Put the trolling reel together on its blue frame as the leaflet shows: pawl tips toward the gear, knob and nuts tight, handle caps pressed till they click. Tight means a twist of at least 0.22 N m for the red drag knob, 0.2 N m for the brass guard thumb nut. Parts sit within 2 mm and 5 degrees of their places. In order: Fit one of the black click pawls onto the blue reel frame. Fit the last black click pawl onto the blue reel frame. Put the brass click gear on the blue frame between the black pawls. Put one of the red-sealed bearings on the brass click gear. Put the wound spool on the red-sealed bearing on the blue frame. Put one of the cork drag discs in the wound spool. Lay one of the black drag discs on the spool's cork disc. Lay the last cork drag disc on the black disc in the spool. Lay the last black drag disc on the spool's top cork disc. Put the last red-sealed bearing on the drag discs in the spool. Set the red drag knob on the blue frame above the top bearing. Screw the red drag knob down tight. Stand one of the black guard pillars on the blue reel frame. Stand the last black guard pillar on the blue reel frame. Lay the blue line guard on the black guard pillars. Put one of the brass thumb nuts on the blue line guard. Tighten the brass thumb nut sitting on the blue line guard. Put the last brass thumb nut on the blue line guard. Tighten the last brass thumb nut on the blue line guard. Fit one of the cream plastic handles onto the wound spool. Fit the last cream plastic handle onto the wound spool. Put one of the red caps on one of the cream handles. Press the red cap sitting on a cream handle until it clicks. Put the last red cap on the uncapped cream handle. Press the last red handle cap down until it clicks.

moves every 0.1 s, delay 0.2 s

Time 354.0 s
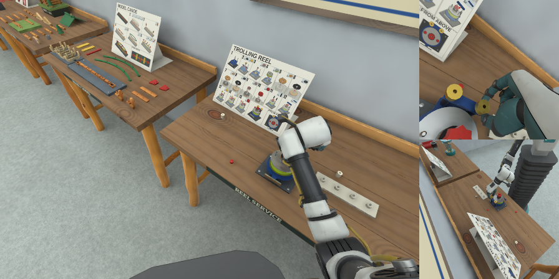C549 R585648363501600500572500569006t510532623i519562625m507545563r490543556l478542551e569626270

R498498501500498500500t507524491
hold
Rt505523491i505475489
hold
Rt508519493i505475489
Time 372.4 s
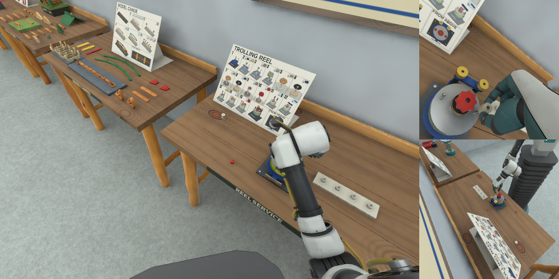C549 R577641350500600500571500570005t515533624i516560625m507545563r490542556l478542551e567629261

R499502500
R499502500
R498502500
R498502500
R499504500
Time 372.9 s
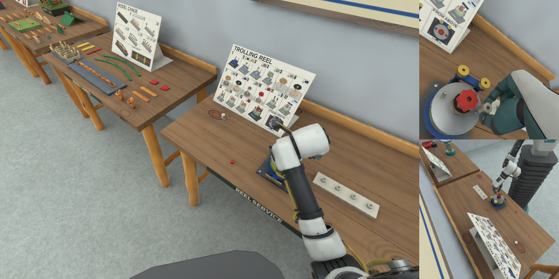C549 R577643350499600501571500570005t515533624i516560625m507545563r490542556l478542551e567630260

R499505499
R499505499
R499504499
R499504500
R499504500
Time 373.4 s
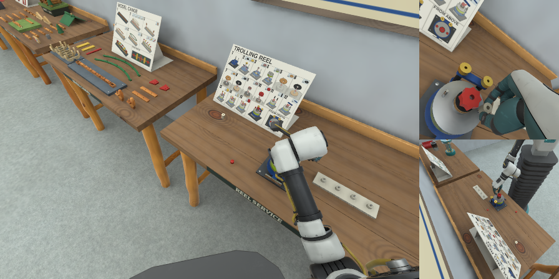C549 R577646350499600501571500570005t515533624i516560625m507545563r490542556l478542551e567630259

R499505500
R499505499
R499504500t501509497i501493498r500501500
R498502500
hold
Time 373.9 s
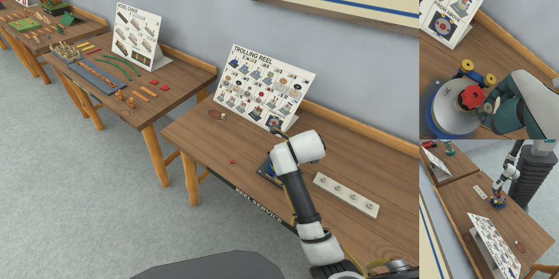C549 R577649350499600501571500570005t515533624i516560625m507545563r490542556l478542551e566630258

hold
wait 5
R499498500t501504499i501496499
R499496500t500499500i500499500
R499494500t500498500i500502500
R499490501t500496500i499504500
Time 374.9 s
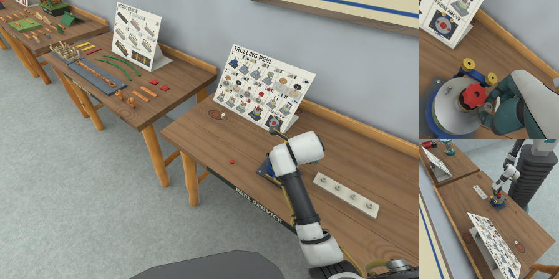C549 R577649350499600501571500570005t515533624i516561625m507545563r490543556l478542551e566630258

R499481501t500494500i499506500m500500502r500499502l500499501
R498470503500499499500i500505500m500501504r500498504l501497503
R498464508500497499500m500499504r500499503l501498505
R497464516500496500500m500498507r500499506
R496474527499495500500t501499501m500499506l500500502
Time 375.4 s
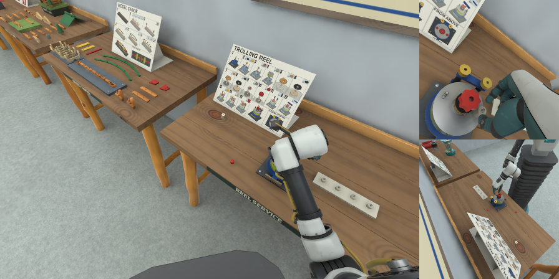C549 R576641351500600501571500571015t514527624i515568625m507545566r490541559l479540553e567629263

R496486536499495500500m500501504r500499505l500500503
R494500543500494500500m500500502r500500502
R494510547501493500500m500500502r500500502
R494519547501492499500l500500502
R494525545501492499500
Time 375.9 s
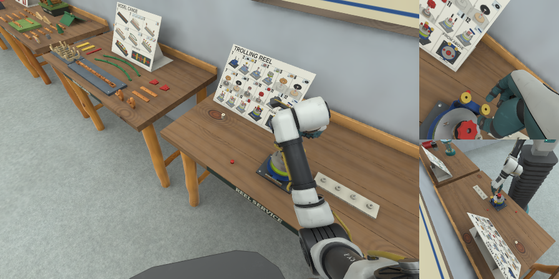C549 R575633368500600500564501577016t515526625i515569625m507544572r490540565l479539558e561624280

R495531541501493500500m500500501
R495534538501494500500
R496534533501494499500
R496532529501495499500
R497526520501497500500
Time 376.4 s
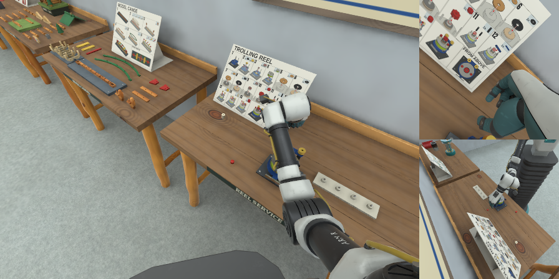C549 R573646388500600499554501584016t515526625i515569625m507544574r490540566l478539560e555619290

R498518511501498500500
R499509504
hold
hold
hold
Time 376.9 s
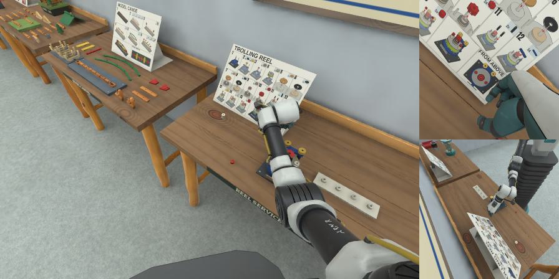C549 R572659397500600499549501587016t515526625i515569625m507544574r490540566l478539560e551614296

hold
hold
hold
R499498498
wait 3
B502499504
B508496516
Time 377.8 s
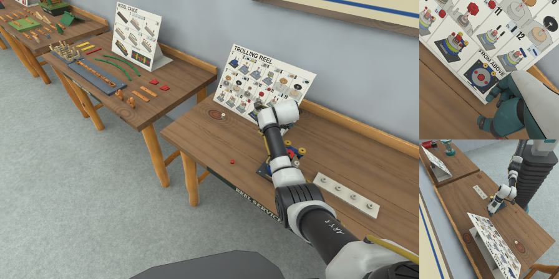C549 R572659397500600500549500587016t515526625i515569625m507544574r490540566l478539560e551615296

B516492533
B523488549
B528486559
B532484565
B531485565
